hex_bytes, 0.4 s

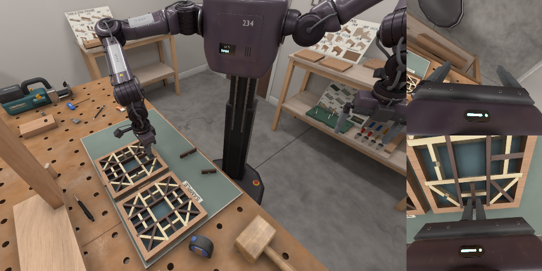R -246 647 606, -1 100 0, -62 0 79, 7. L 442 411 441, 0 100 0, 92 0 -38, 110. Base. Camera 702, -1 68 73, 100 2 0

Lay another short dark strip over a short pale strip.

7FD809843800800800FF3800800800800800800000800800800
